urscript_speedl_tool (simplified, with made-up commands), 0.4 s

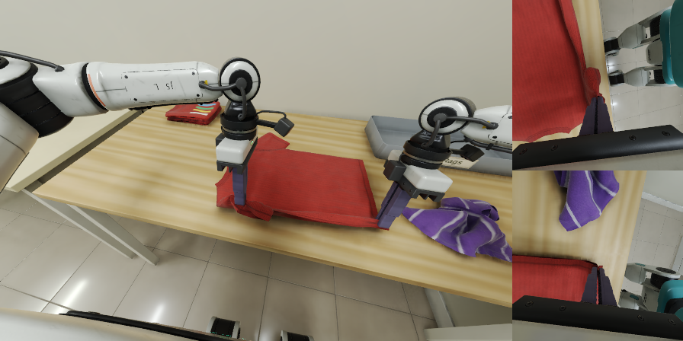R 319 401 214, -6 96 -27, -21 -27 -94, 5. L -38 351 249, -4 98 -20, -21 -21 -96, 3. Base. Head 9 46. Camera 450, 0 72 70, 100 0 0

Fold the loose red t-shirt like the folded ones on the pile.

right: speedl(in_tool([-0.001, -0.024, -0.015, -0.26, 0.00, 0.00]), a=5)
right: rq_move(243)
left: speedl(in_tool([0.000, -0.088, -0.053, -0.25, 0.00, 0.00]), a=5)
left: rq_move(255)
set_base([0.000, 0.000, 0.000])
set_head([0.00, 0.00])
